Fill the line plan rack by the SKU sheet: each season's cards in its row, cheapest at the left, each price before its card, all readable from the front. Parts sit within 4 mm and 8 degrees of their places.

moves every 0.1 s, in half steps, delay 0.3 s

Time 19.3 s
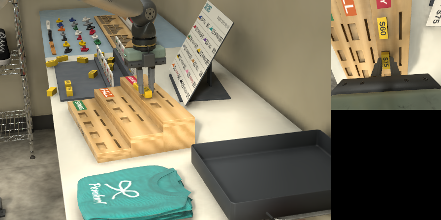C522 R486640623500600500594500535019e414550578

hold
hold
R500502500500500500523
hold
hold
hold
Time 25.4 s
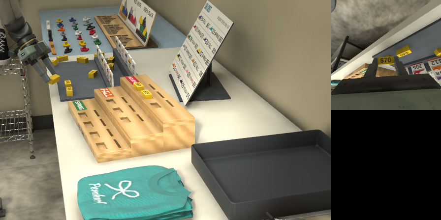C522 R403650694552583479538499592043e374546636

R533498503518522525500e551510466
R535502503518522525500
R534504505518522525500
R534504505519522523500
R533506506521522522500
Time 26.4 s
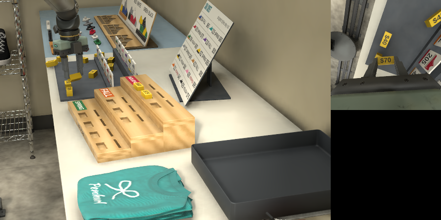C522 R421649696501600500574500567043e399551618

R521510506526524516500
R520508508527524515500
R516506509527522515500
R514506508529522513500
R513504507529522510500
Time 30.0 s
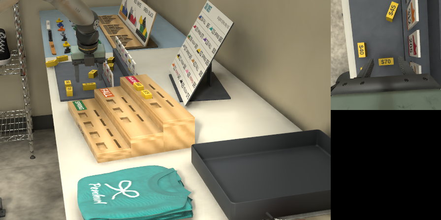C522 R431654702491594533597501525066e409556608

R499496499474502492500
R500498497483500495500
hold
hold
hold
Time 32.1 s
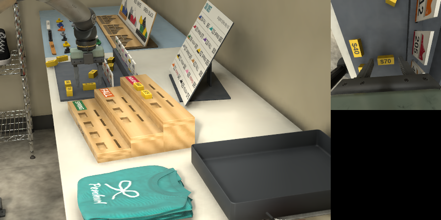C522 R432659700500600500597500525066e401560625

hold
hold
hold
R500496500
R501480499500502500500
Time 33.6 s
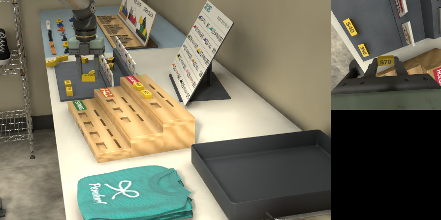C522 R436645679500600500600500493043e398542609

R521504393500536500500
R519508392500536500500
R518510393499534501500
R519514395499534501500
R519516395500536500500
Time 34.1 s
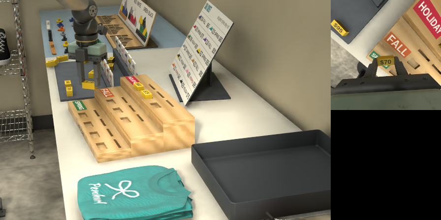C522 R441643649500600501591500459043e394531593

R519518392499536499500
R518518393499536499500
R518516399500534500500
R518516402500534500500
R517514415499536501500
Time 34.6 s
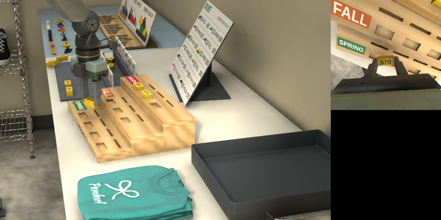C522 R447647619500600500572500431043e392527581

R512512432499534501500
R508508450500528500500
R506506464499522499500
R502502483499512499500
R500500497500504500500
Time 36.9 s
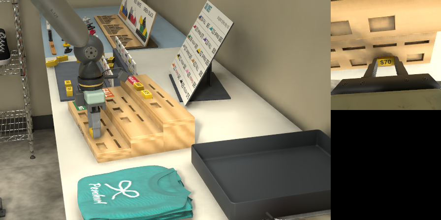C522 R452657590500600500535500406043e396529573

R500496500
R500486500
R500476500
R500470500
R500468500
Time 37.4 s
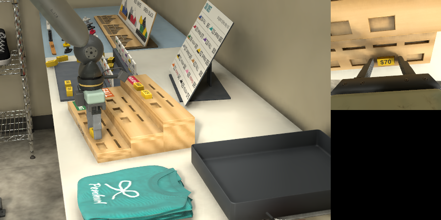C522 R452657590500600500535500406066e396529573

R500470500
R500476500
R500488500
hold
hold
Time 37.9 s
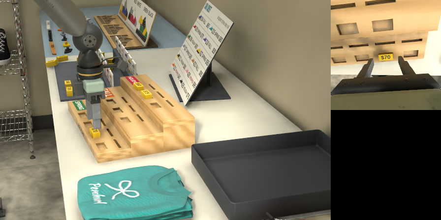C522 R452650590500600500535500406066e391526572

R500498500
R500488500e501488499
R500472500e503470497
R500458500e501458499
R500450500e497454500
R500448500e494454500
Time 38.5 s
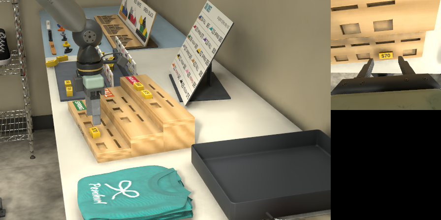C522 R452647590500600500535500406066e390524572

R500456500e499458499
R500460500e501460499
R500464500e504462501
R500474500e509468503
Re507486501
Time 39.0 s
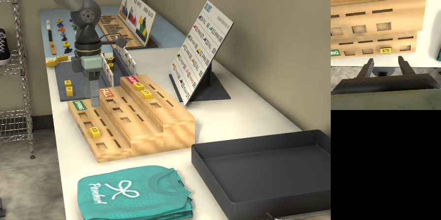C522 R452634590500600500535500406066e390511572

hold
hold
hold
hold
B500501500
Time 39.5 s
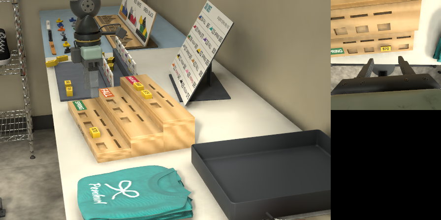C522 R452628590500600500535500406066e391505572

B500505500
B500514500
B500524500
B500533500
B500541500
B500548499
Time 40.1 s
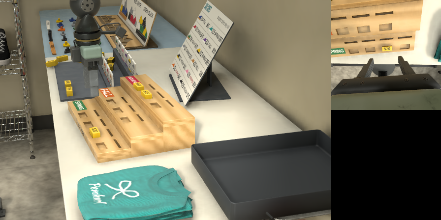C522 R452628591500600500535500406066e390505574

B500554499
B500559500
B500563500
B500566500
B500567500
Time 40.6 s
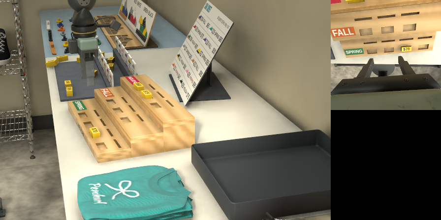C522 R446628615500600500535500406066e384505597

B499567499
B499565499
B500563500
B500559500
B500554500
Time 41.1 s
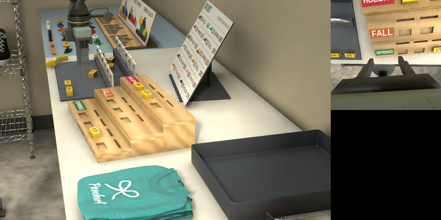C522 R436628651500600500535500406066e375505633

B500547500
B500540499
B500532499
B500524500
B500514500
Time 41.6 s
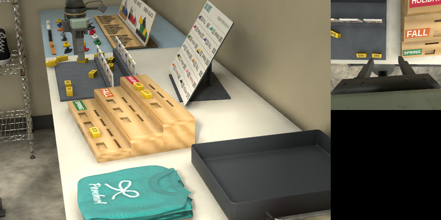C522 R428628682500600500535500406066e367505664

B500505500
hold
hold
hold
hold
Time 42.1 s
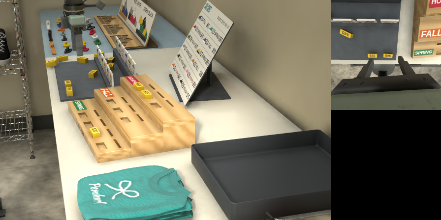C522 R426628692500600500535500406066e364505675

R503502517500490500461
R508502538500478500500
R513502559500468500500
R516504573500464500500
R520506587500464500500
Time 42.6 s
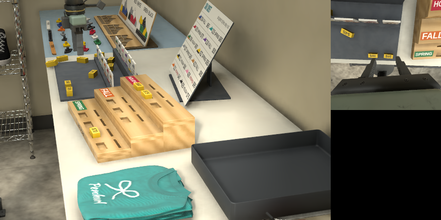C522 R426628693500600500537500407052e365505675

R522506597500464500500
R523506601500464500500
R522506603500464500500
R523506601501464499500
R523506601501462499500
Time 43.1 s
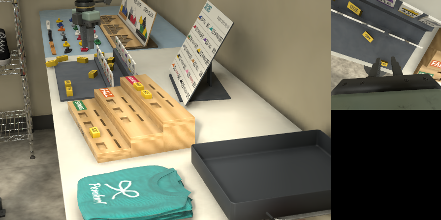C522 R431629715500600500566500425027e371511682

R523506601500462500500
R522506603500464500500
R523506601501464499500
R523506601501464499500
R522506600500464500500
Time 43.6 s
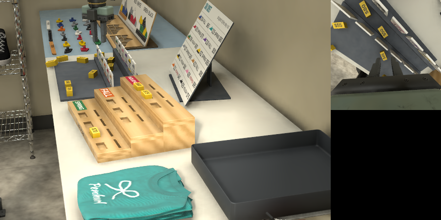C522 R438631746500600500590500456027e379522695

R522506600500464500500
R522506597501464499500
R521506591501464499500
R520504579501464499500
R515504563500464500500
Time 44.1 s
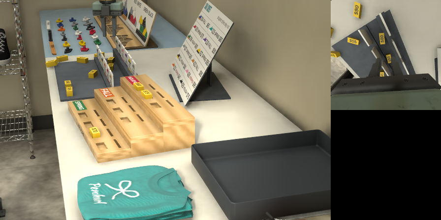C522 R443632772500600500599500486027e385540711

R513502545500470500500
R508502532501478499500
R505500515501488499500
hold
hold
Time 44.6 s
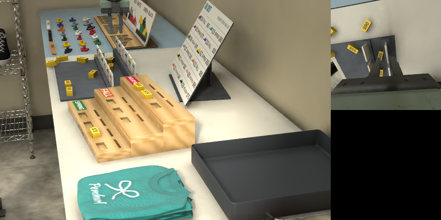C522 R447634792499600500598501522027e384564728

hold
hold
R500518500
R500536500
R501540501
R500532500
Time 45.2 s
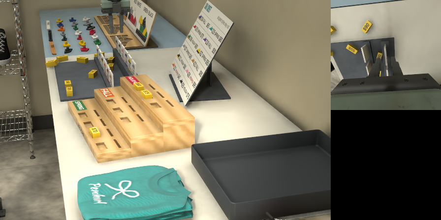C522 R448634794500600500597500525027e383567730

R500522500
R500514500
R500508500
hold
hold
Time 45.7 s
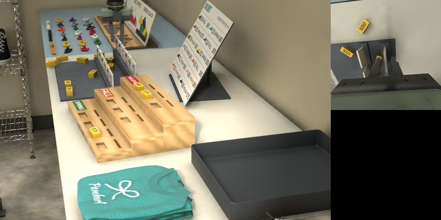C522 R448642793500600500597500525027e384571731

R500500500500502500473
hold
hold
hold
R501496501
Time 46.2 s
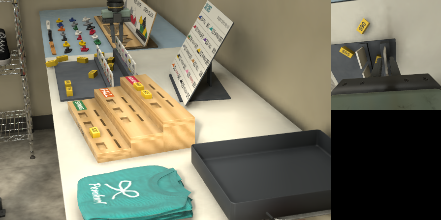C522 R448643793500600500597500524006e384572731

R501480501
R500460500
R501438496
R503422491501498499500
R505416483500498500500
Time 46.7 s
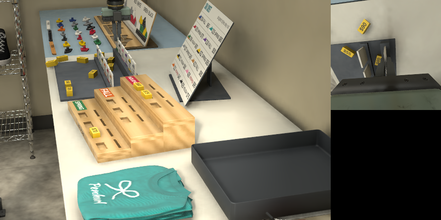C522 R448640794500600500597500524004e384572731

R506420470
R511446456500498500500
R517470441
R520490423499498501500
R524502407e520454423
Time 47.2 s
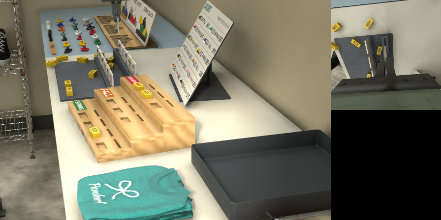C522 R449620788500600500597500525004e384558727

R528506397500498500500
R529504396
R528504397500498500500
R528506397
R529506396500498500500
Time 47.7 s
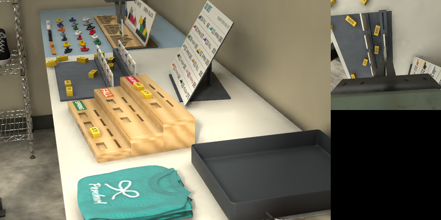C522 R455618767500600500596500527004e388544708

R529506396
R528504397500498500500
R528506397
R528506397499498501500
R529504396
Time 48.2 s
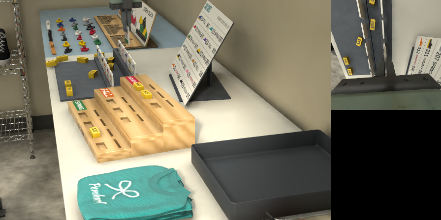C522 R463620738500600500596500529004e390537690

R529506396500498500500
R529506396
R529506396500498500500
R528506397
R528508397499498499500
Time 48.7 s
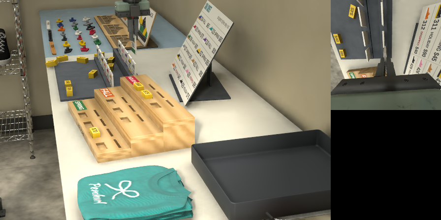C522 R472621706500600500595500531004e392536675

R528510397499498499500
R528514397500498500500
R529514396500498500500
R528512400
R525512406500498500500
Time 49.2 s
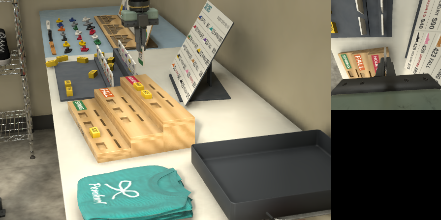C522 R480624677500600500595500532004e394542662

R521510419
R518510434499498499500
R514506453499498499500
R509504467
R505502486
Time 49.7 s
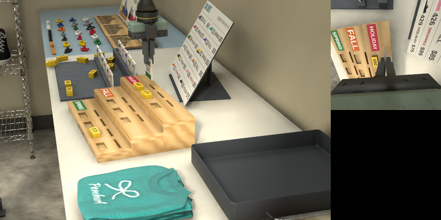C522 R487627652500600500594500534004e397555653

hold
hold
R500500500
hold
R500510500
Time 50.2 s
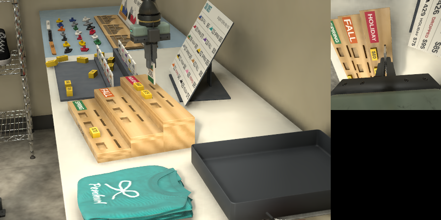C522 R489628646500600500594500535004e399561652

R500520500500498500500
R500522500
R500520500
R500520500
R500520500
R500514500
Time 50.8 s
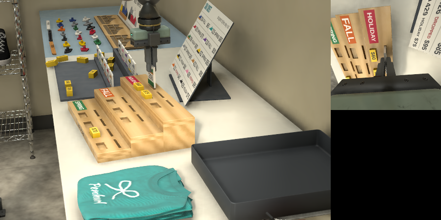C522 R489631646500600500593500536004e399562652

R500508500
hold
hold
R500502500500500500510
R500502500500500500506
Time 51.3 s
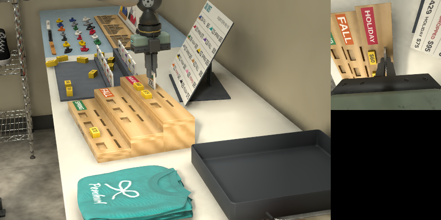C522 R489635646500600500593500536004e399564652

hold
hold
R497496509501502501517
R491490524501504501500
R483490547501508501500e489458495
R474494566504512501500e486448498
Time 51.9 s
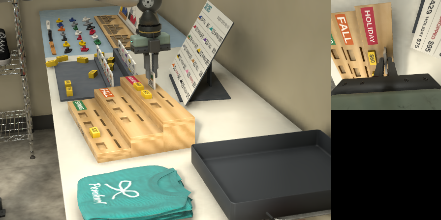C522 R489636646500600500593500536010e399564652

R469498583506514503500e483444509
R462498596506514503500
R461500600506514500515
R461500600506514500500
R459500602506514503500
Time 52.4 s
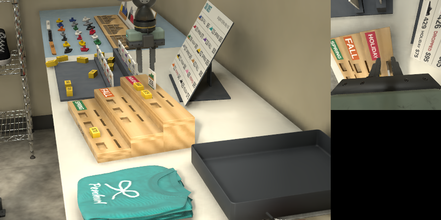C522 R484634658499600503596500528027e397553652

R461500603506514503500
R462500602507514501500
R461500600507516501500
R461500600506516500500
R462498602506514500500
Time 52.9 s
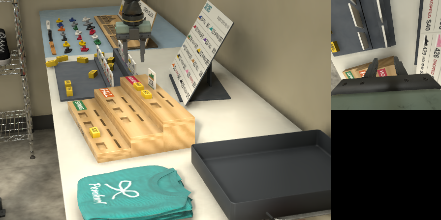C522 R472634689499600508599500514042e393540660

R462500602507514501500
R462500602506514500500
R461500600506514500500
R459500602506514500500
R462504602506514500500e493496546
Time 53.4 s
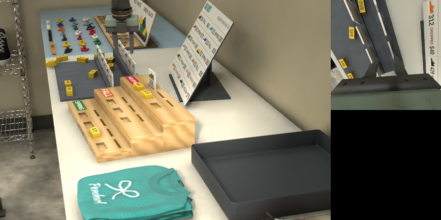C522 R462634715500599514600500500042e390534672

R462504602506514500500
R464506600506514500500
R462510602507514498500
R461512600507514498500
R462514599506514500500
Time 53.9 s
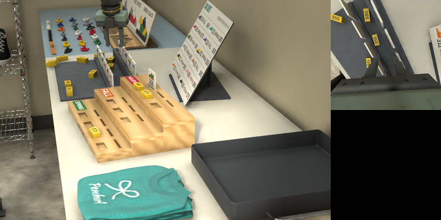C522 R451635743503598519599500486042e388531686

R464514600504514498500
R464514600506514497500
R462514599506516497500
R462516599506516497500
R465524596506514497500
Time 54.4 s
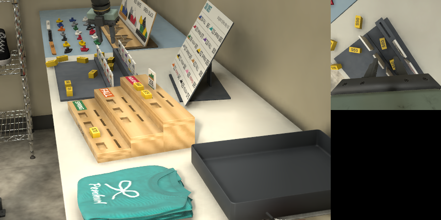C522 R439638774507597523596500471042e384533703

R467536587506514497500
R473540576506514497500
R478540562506514497500
R484536543506512497500
R491528527504510498500
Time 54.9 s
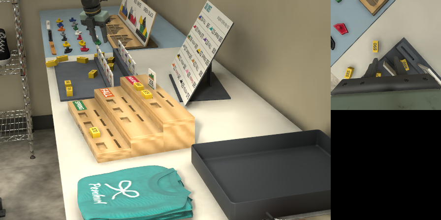C522 R429645801513595527591500458042e378539723

R496518513503508500500
R499508504
hold
hold
hold
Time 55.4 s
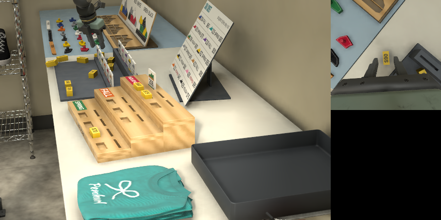C522 R425653812517594529585500448042e374546733

R503506503
R506512505500498497500
R504518504
R501518501500500500500
R500522500
R500524500
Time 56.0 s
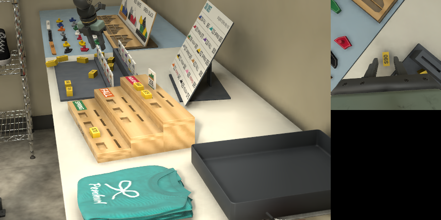C522 R426654812518594529585500448042e374548733

R500518500
R500510500
R499506501
hold
R500500500
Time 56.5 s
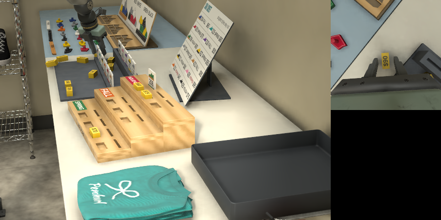C522 R426660812518594529586500448042e375552735

R501498499500500500471
hold
R500500500
hold
R500498500
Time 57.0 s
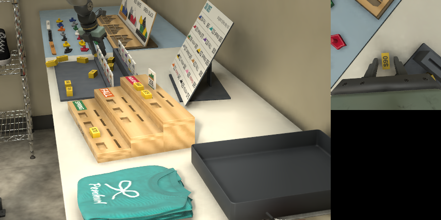C522 R426661812518594529586500448042e375552735

R501482499500502500500
R503460494500504500500
R506438481500514500500
R510426469500524500500
R513422457500528500500
R518428448499528501500
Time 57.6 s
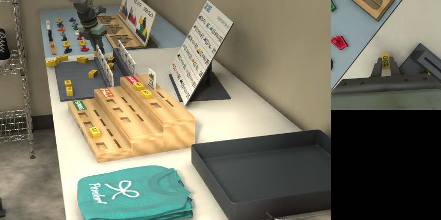C522 R426657812518594529585500447019e374549734

R525448433499528501500
R528472417500530500500
R531486406500530500500
R535490398500528500500
R538490393500530500500
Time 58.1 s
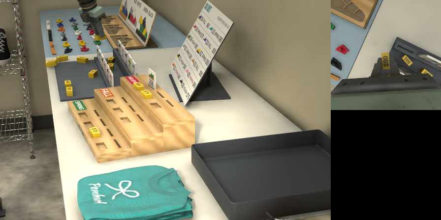C522 R431638799525594523569500427019e368532728

R535490393499530501500
R535490396497528500500
R536492394499528499500
R535492393500530500500
R535490393500530500500
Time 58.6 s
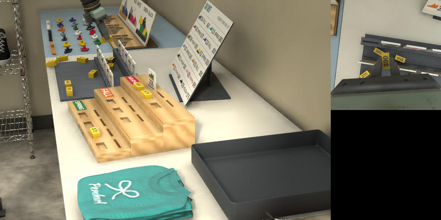C522 R440635773530594517548500412019e367522718

R535490393500530500500
R535492393500530500500
R535492393499530501500
R533490394499528501500
R535490396500528500500
